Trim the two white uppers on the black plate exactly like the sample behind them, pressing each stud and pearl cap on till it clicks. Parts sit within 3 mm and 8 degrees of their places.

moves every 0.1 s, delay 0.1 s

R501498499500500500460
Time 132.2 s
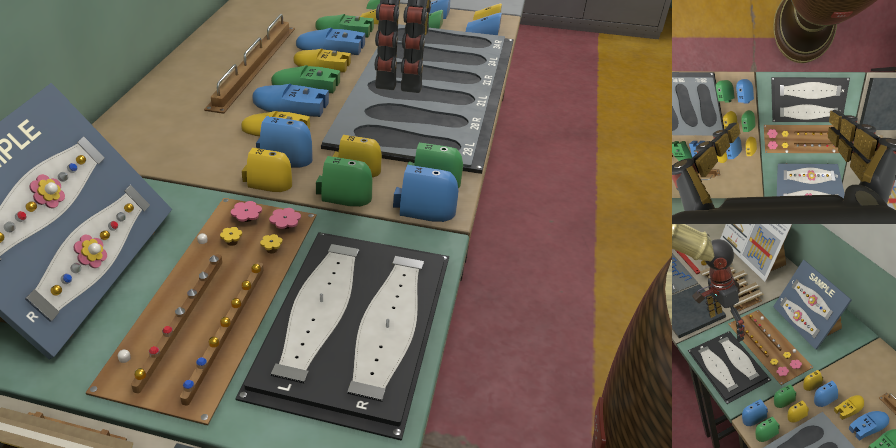C537 R522589436501600500476500403132e591465378

R500499499500501500460
R498500499500502500460
R495502499500505500500
R491505499500508500500
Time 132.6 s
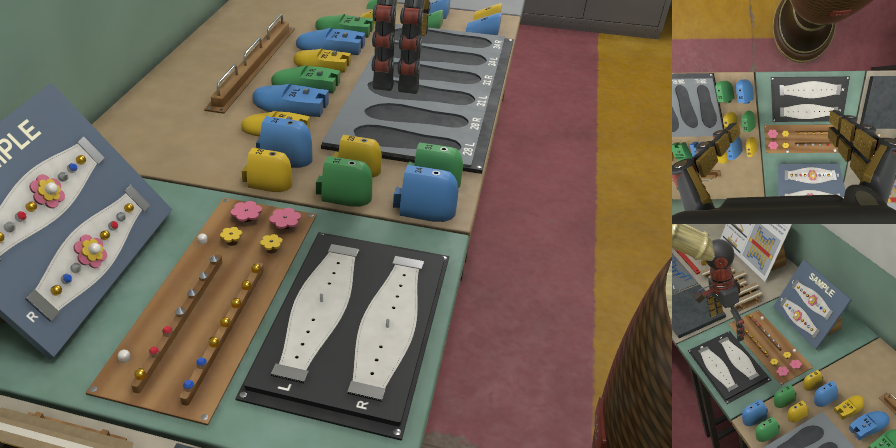C537 R520589436501600500473500404128e590465379

R487510498500511500460
R483515498500515501460
R480519498500517501460
R478523498500518500460
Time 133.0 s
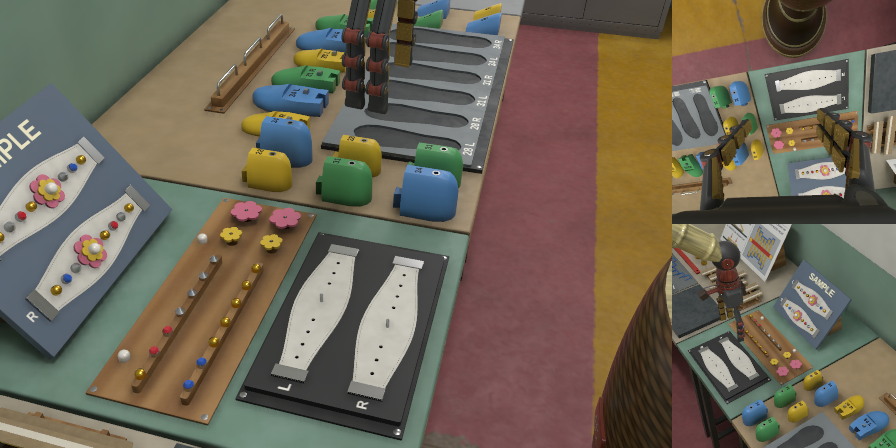C537 R513596435501600500454500411094e583468382

R477525498500519500460
R477527498500519501460
R478529497501519501460
R479530497500519501460
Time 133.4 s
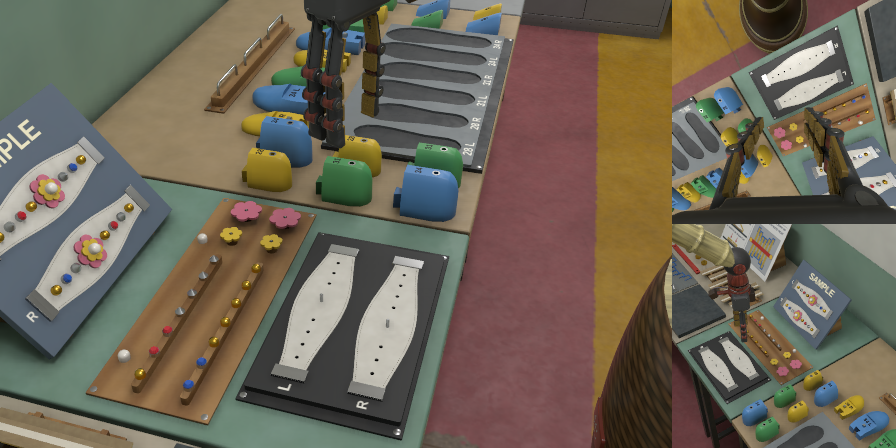C537 R504606435501600500434500425062e575472387

R477531497500519501464
R477532498500520501500
R477534498501520501500
R478535498501519501500
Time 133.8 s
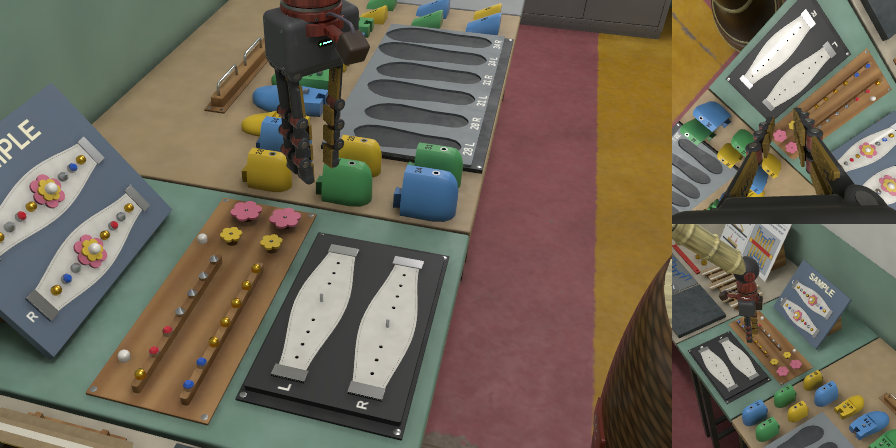C537 R494620434501600499415501447026e563480392

R478536497500519501500
R477536498500519501500
R478536498500519501500
R479535498501518501500
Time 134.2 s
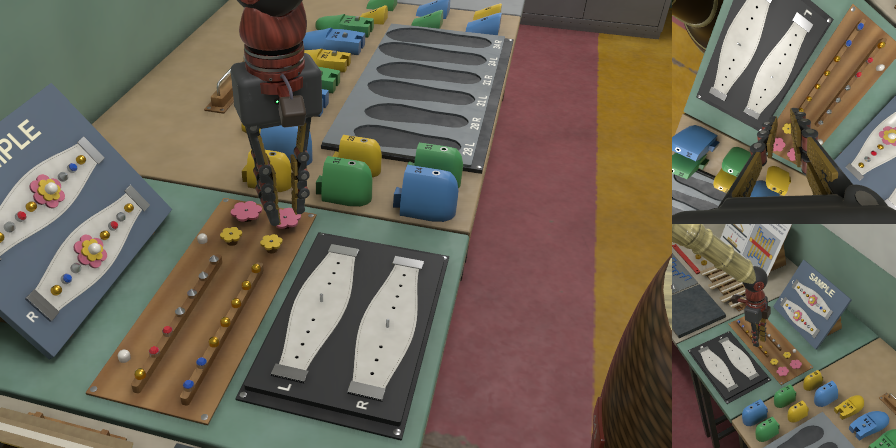C537 R485636433501600500404501473021e551490396

R482530498501516501500
R485524498500512502500
R490517499500509502500
R494510499500506501500
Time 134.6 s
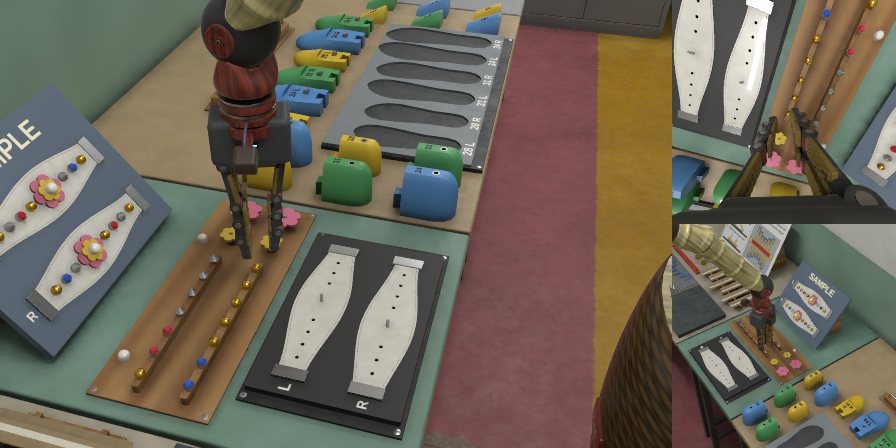C537 R477649433500600500400500493021e541500399

R498504499
R499500500
hold
hold
hold
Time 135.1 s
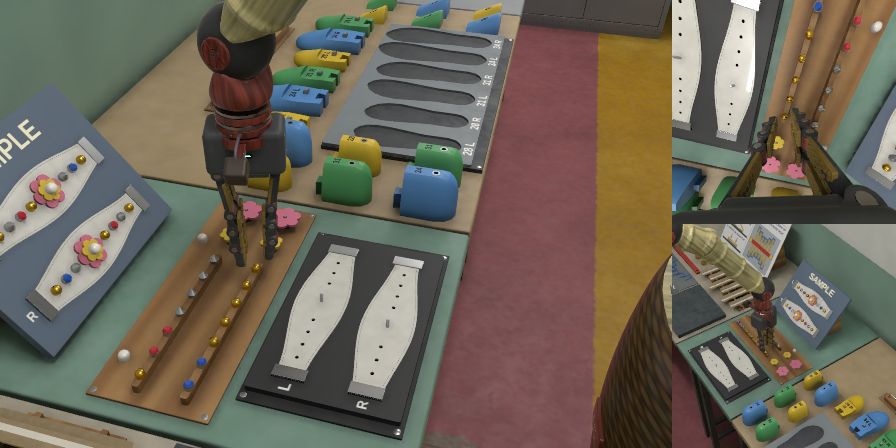C537 R476651433500600500400500497021e539503399

hold
hold
R502497499
hold
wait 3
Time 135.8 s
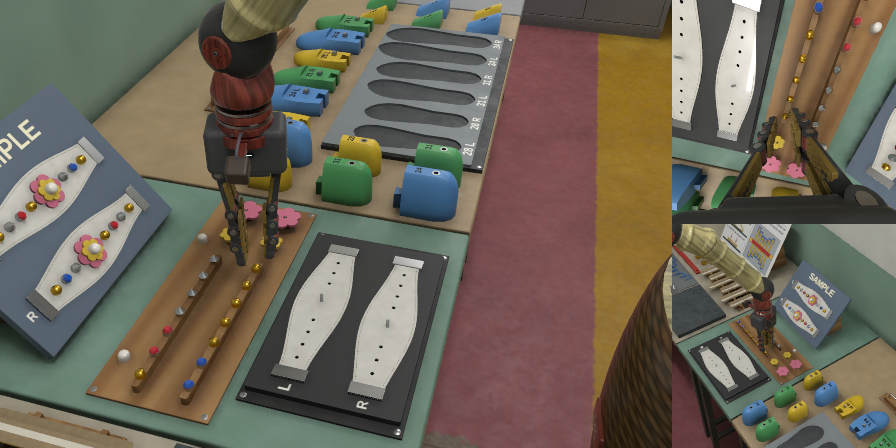C537 R476651433500600500400500497021e539503399

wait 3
R501504500
R500509500
R500512500
R500510500
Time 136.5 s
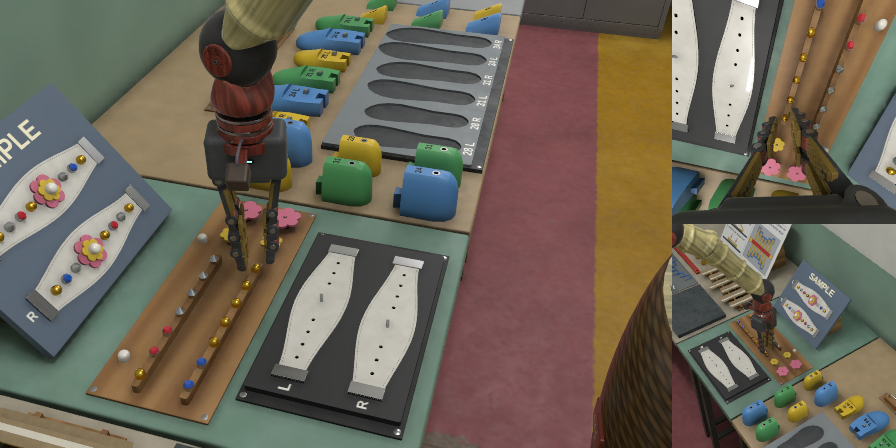C537 R476654433500600500400500497021e538505400

R501507500
R502504499
hold
R501499499
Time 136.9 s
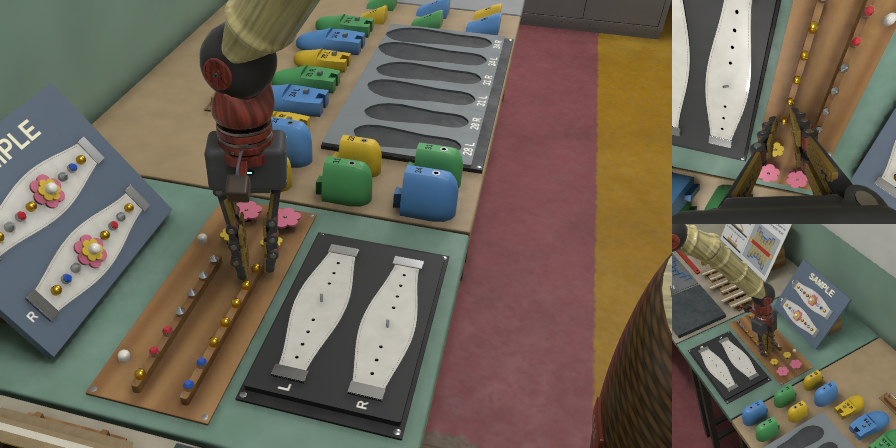C537 R476657433500600500400500497021e537507400

hold
R501498500500501500479
hold
hold
hold
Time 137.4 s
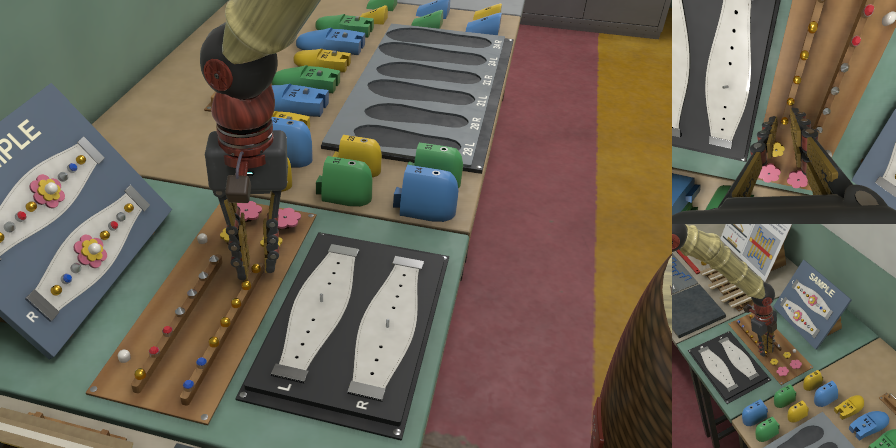C537 R476657433500600500400500498021e537507400

hold
hold
hold
hold
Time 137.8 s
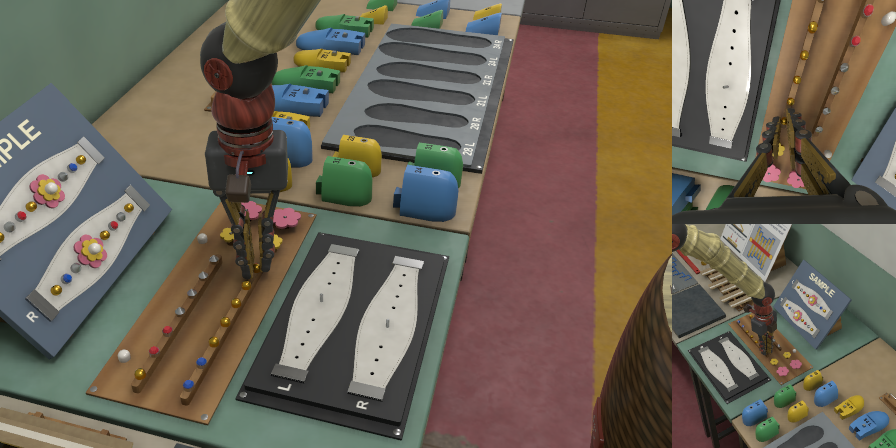C537 R476657433500600500400500498009e537507400

hold
hold
hold
hold
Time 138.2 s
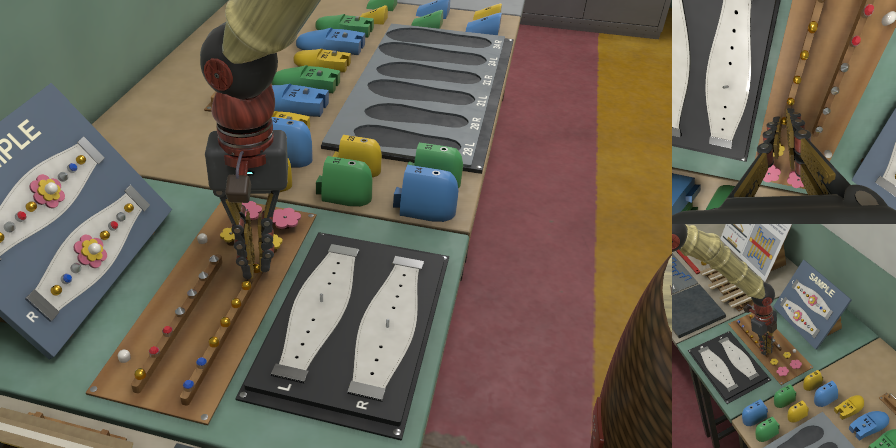C537 R476657433500600500400500498007e537507400

R500495499
R501491499
R503485500
R506482500
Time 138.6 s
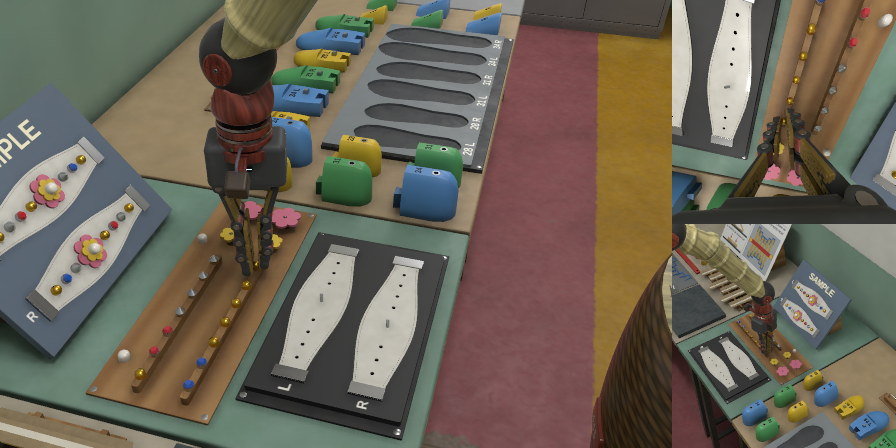C537 R476655433500600500400500498007e537506400

R511483501501500500500
R518488502
R527494503
R533497505501500499500
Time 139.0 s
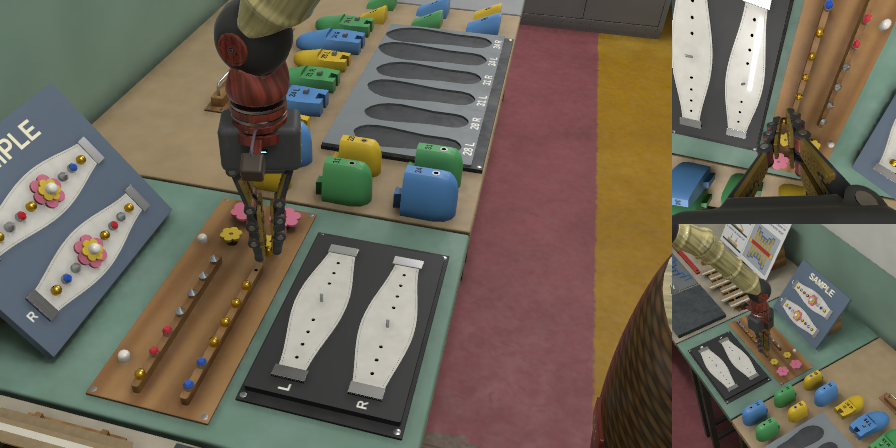C537 R483649434500600501400500498007e543499399

R538500505502500499500
R538500505
R533502504502500499500
R526503503
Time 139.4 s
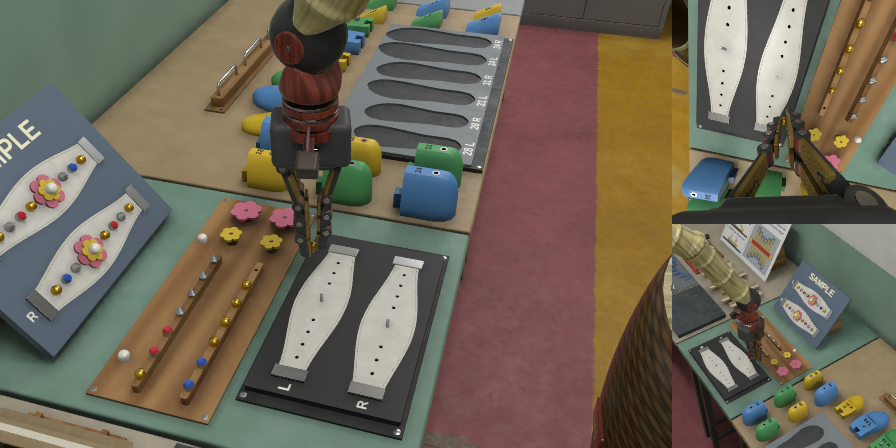C537 R498650436500600503400500498007e550495400

R517502502
R511501501
R506500500
hold
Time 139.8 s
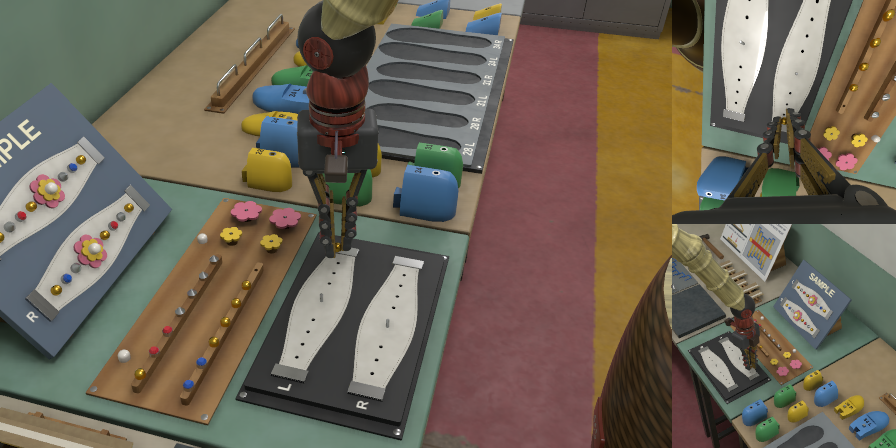C537 R503651437501600503400501498007e552495401

hold
hold
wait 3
R500502499
R500507499
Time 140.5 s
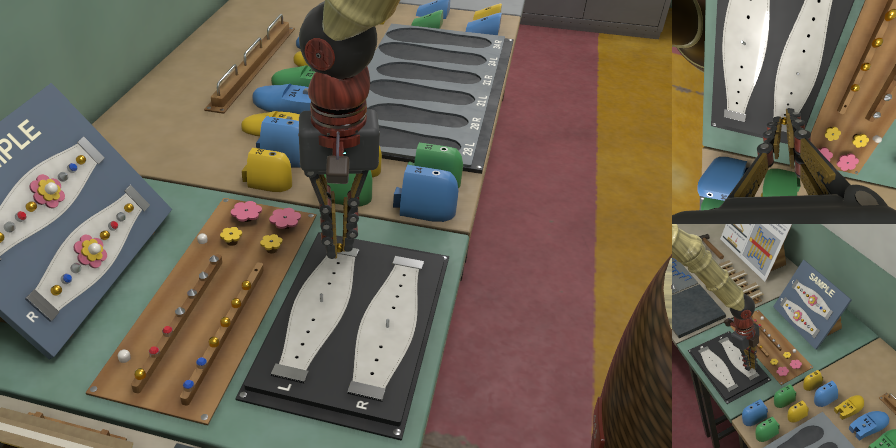C537 R503651437501600504400501498007e552495401

R500508499
R500506500
R501504499
R502505499
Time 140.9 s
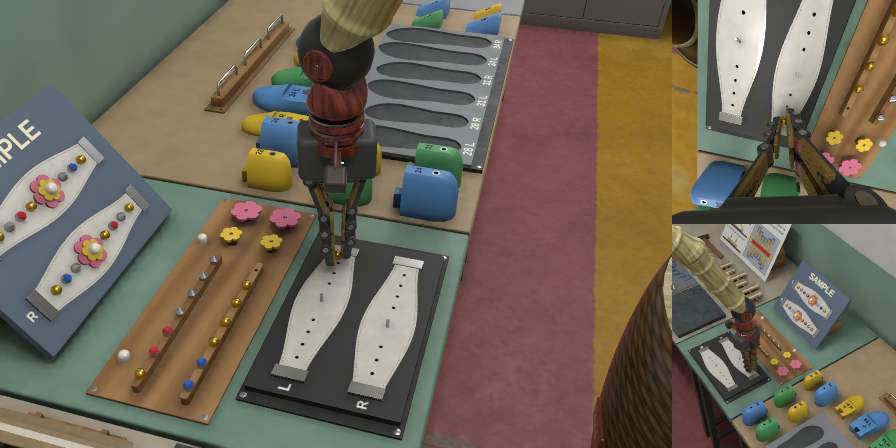C537 R503655437501600504400501498007e550497402

R501506499
R501508499
R501509500
R500512500
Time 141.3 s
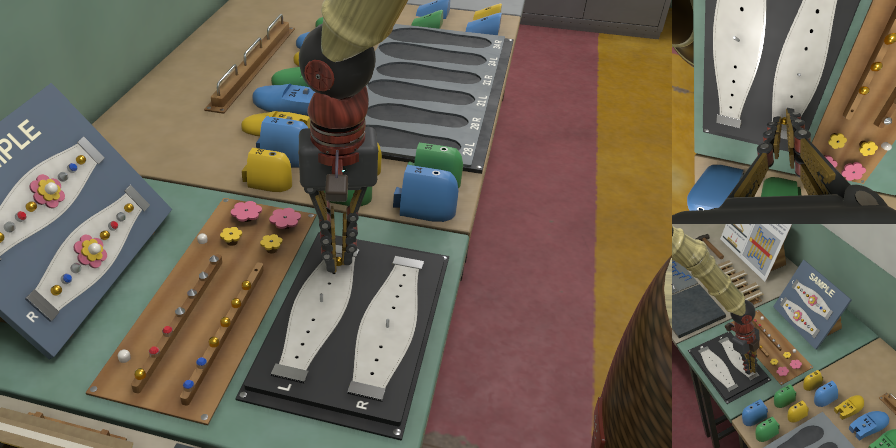C537 R503657436501600504400501498007e549499402

R500513500
hold
hold
R501508500
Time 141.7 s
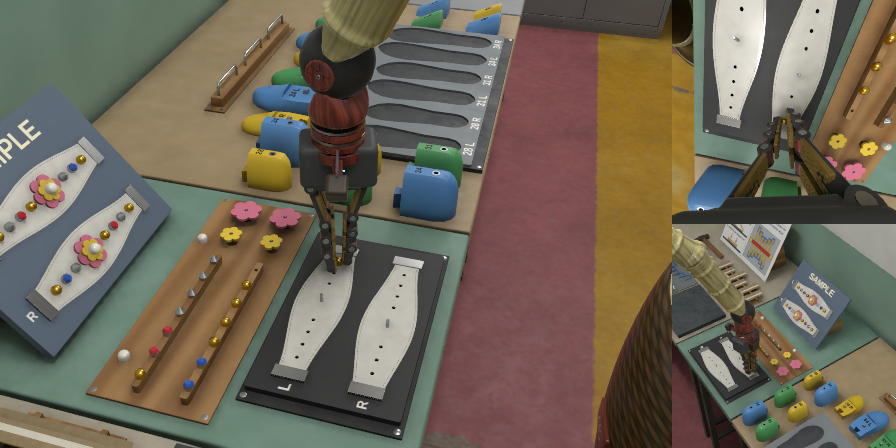C537 R503657436501600504400501498007e548499403

R501504499
R501501499
R501499499
R501497499
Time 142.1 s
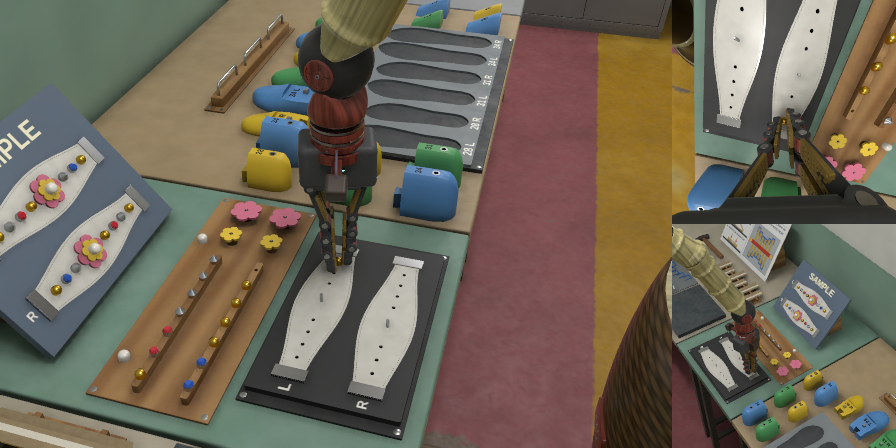C537 R503657436502600504400502498007e549499402

hold
hold
R500496499500500500514
hold
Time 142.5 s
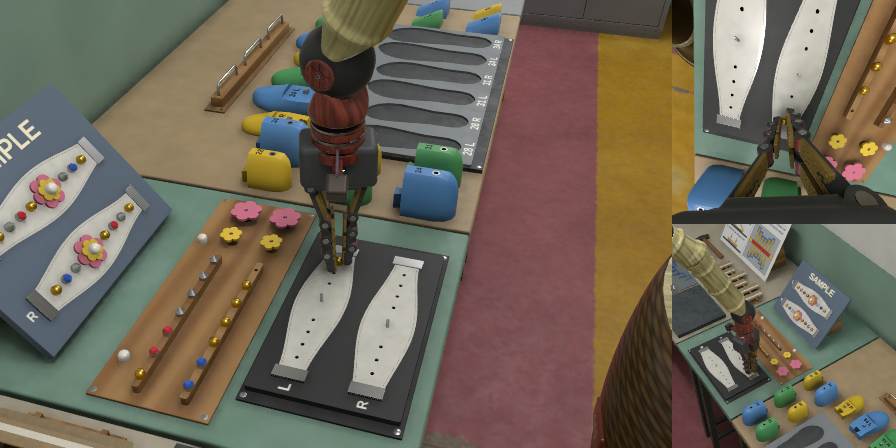C537 R503657436501600503400501498007e549498402

hold
hold
hold
hold
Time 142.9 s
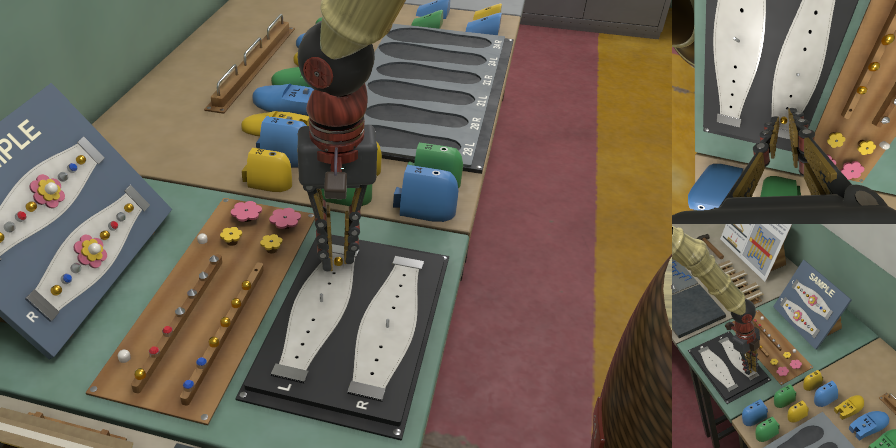C537 R503657436501600503400501498019e549498402

hold
R501499500
R502497500
R502493499
R501488499
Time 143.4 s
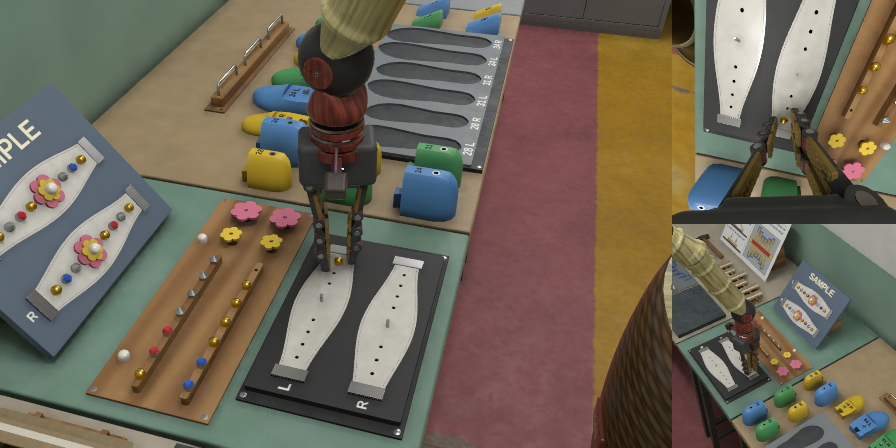C537 R503656437501600503400502498021e550497402

R500484498
R497484495
R493486490
R487491484
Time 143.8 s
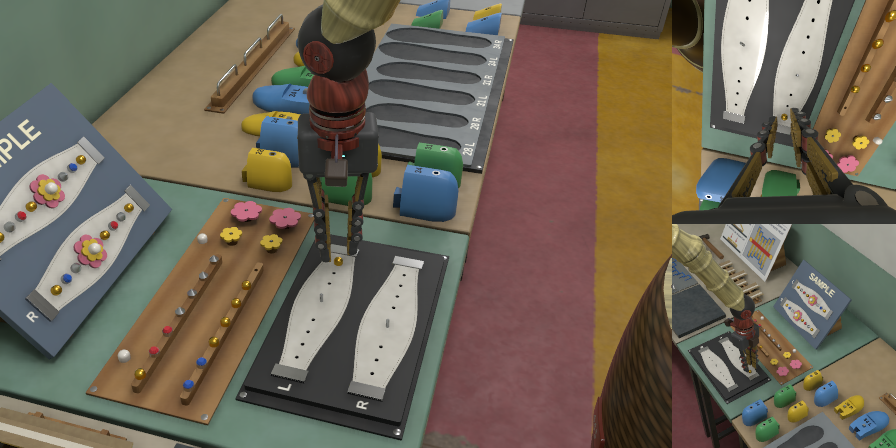C537 R502651436501600503400501498021e552495400

R482495478
R476498472499500501500
R472499466
R470499463
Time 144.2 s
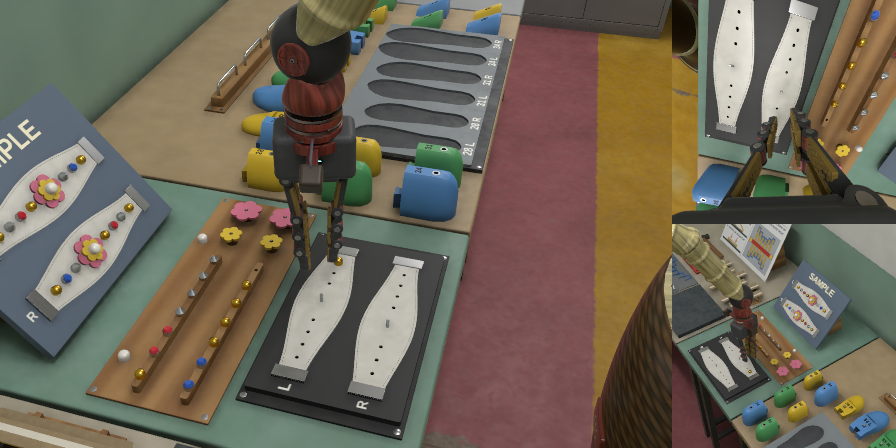C537 R495649428501600503400501498021e549494395

R469498462499500501500
R469498462498500501500
R469498463
R469499464
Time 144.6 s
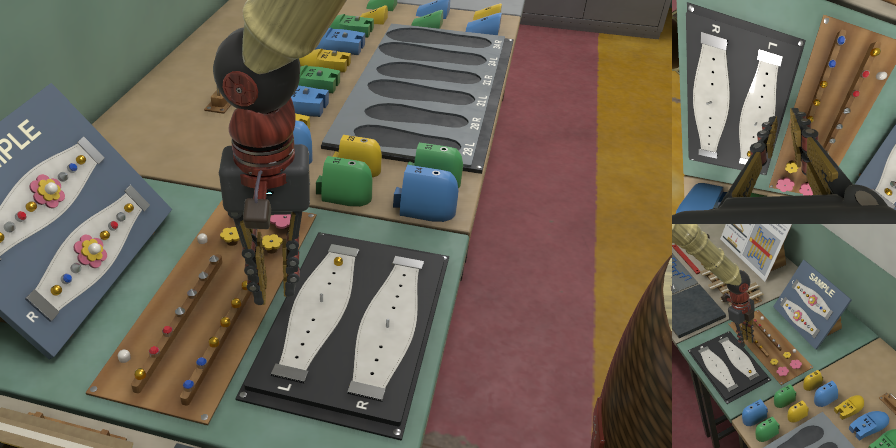C537 R481649412501600502400501498021e542496387

R471501465498500501500
R474502469
R479503476
R485504483
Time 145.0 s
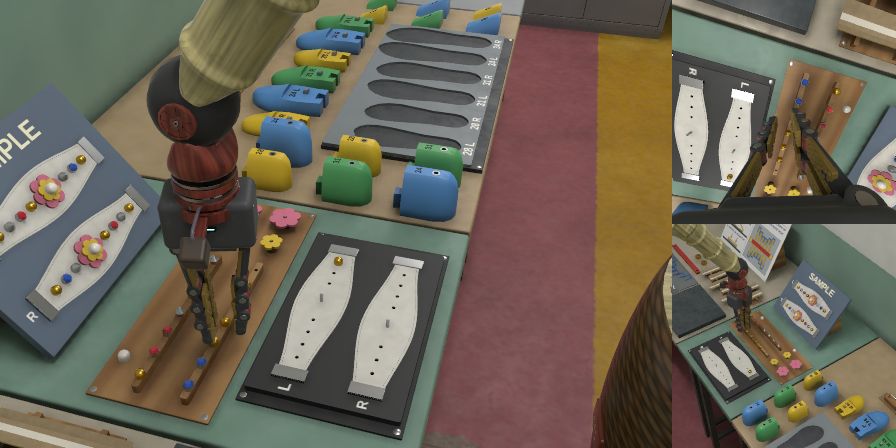C537 R469650398500600501400500498021e535500380

R492504489
R496501494
hold
hold
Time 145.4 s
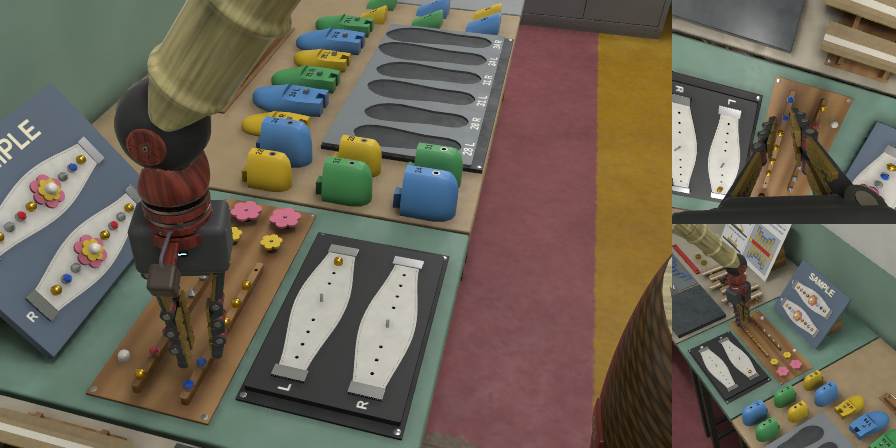C537 R464652392500600501400500498021e532503377

hold
R501499501
hold
R501499502
hold
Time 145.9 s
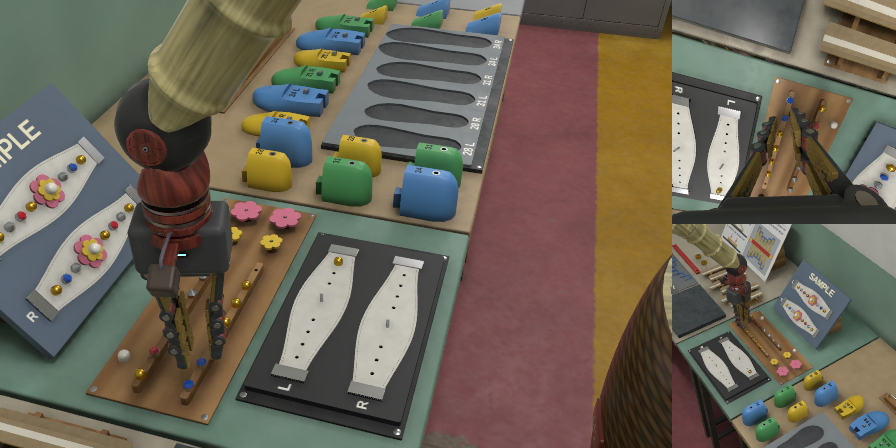C537 R463652392500600501400500498021e532503377

hold
hold
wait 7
R501502501
R501506501
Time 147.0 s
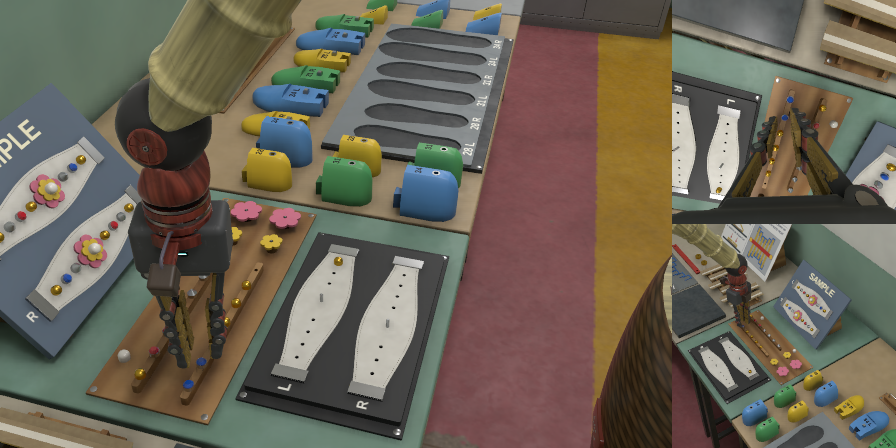C537 R463652392500600501400500498021e532503377

R501509501
R500508501
R501505501
R501502500
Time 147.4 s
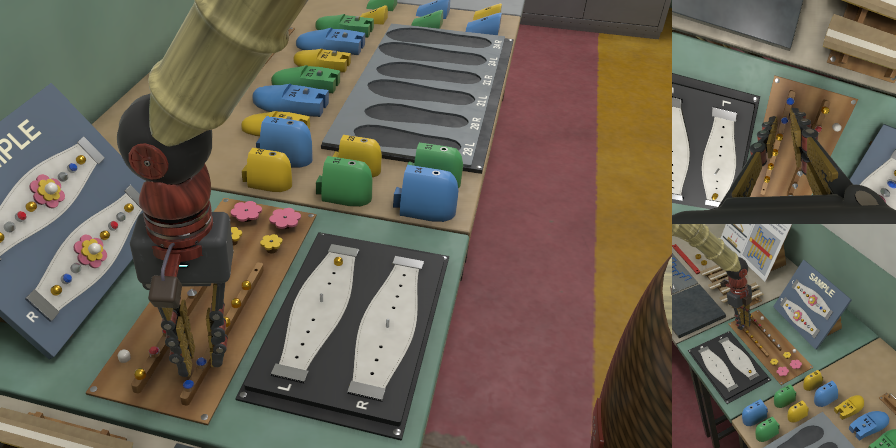C537 R463657392500600500400500498021e530506378

hold
hold
R501498501500500500479
hold
hold
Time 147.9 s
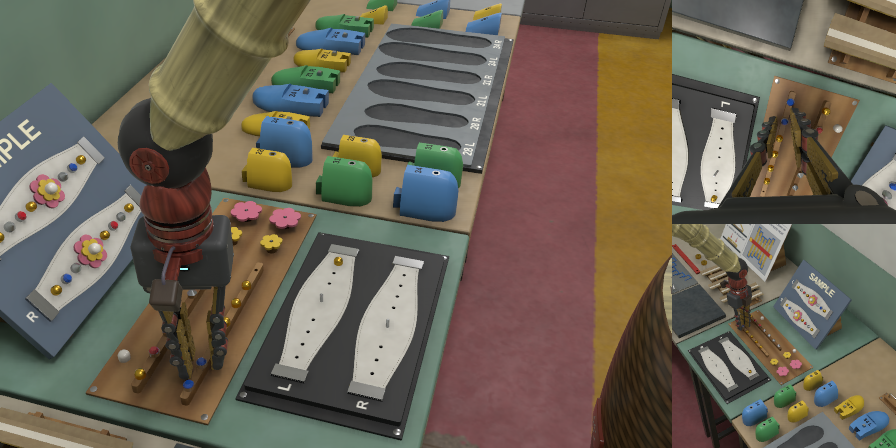C537 R463657392500600501400500498021e530506378

hold
hold
hold
hold
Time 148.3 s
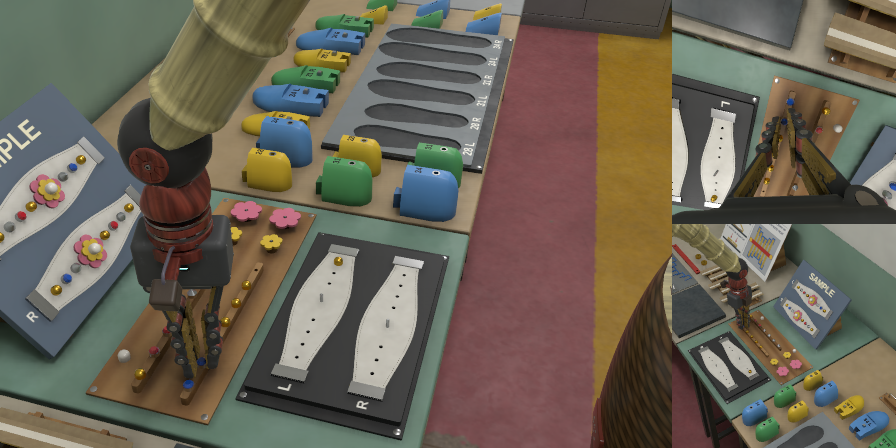C537 R463657392500600501400500498010e530506378

hold
hold
hold
R501495501
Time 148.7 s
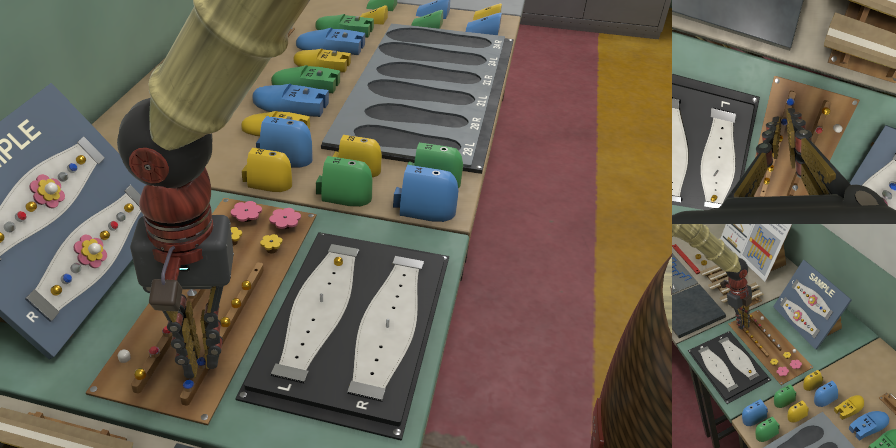C537 R463657392500600501400500498009e530506378

R502490501
R503485502
R505483504
R510484510
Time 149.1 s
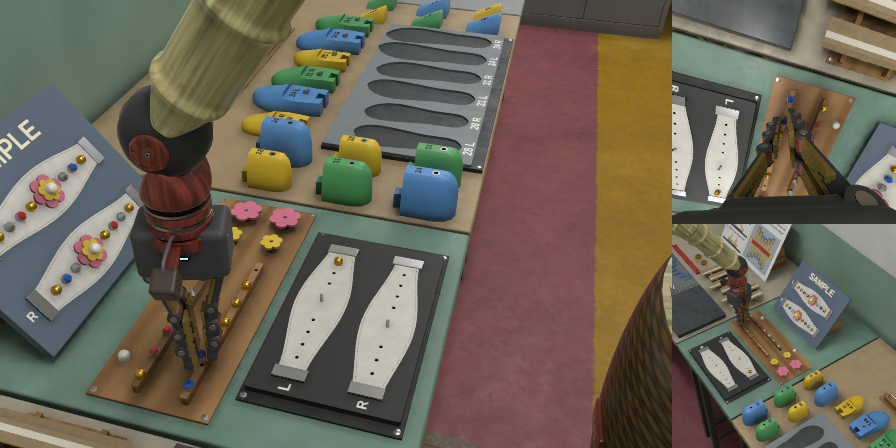C537 R464653393500600501400500498009e532504378

R516488516
R523493523499500500500
R528496529
R533499534
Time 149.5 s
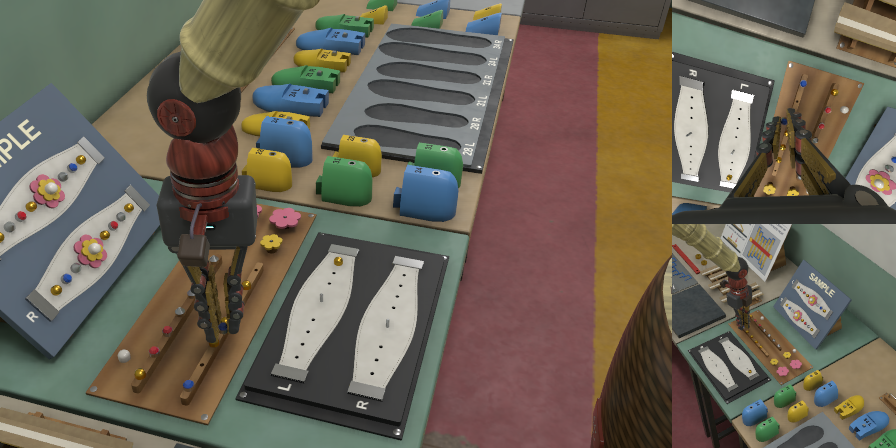C537 R471649400500600500400500498009e537499381

R536499537
R537499538
R536498538
R535499537
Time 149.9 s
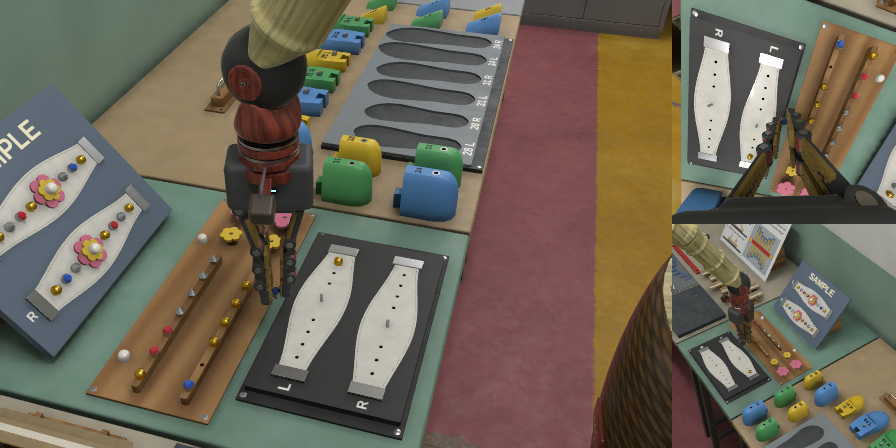C537 R487649417499600499400499498009e546495391

R534501534
R528502528
R522503522
R515502514501499499500
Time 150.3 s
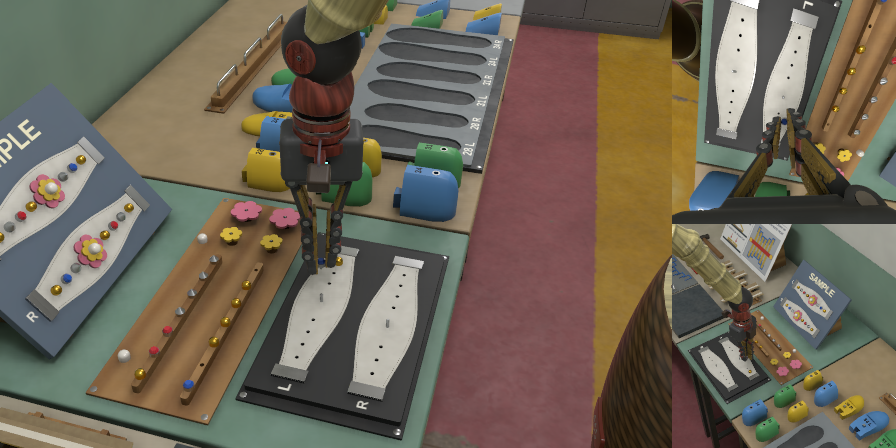C537 R498650429499600499400499498009e550494397

R509501508
R504500503
hold
hold
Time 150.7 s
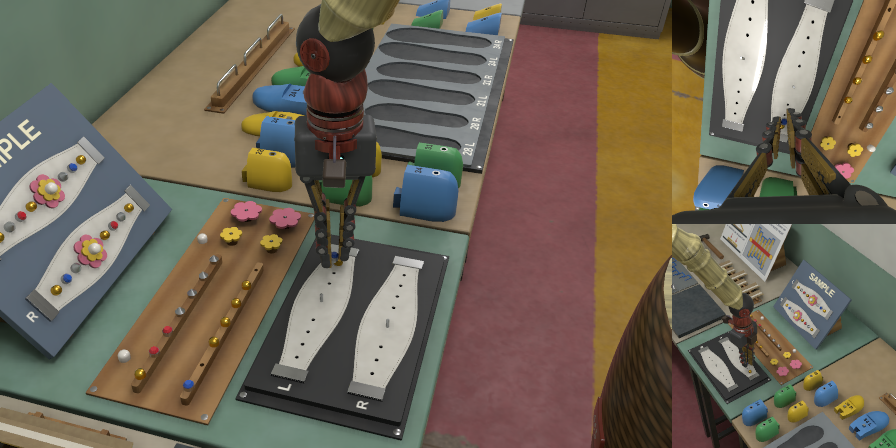C537 R501651432500600500400500497009e552495399

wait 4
R500498498
hold
R501498499
hold
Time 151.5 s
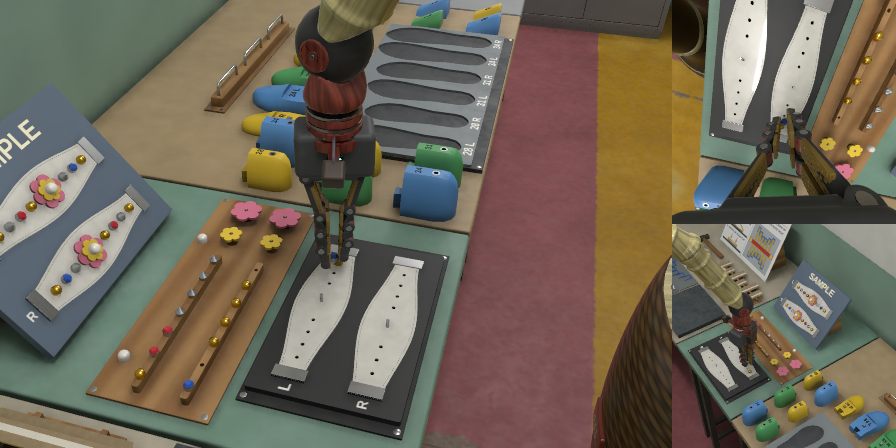C537 R501651432500600500400500497009e552495399

hold
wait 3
R500504499
R500508499
R501509499
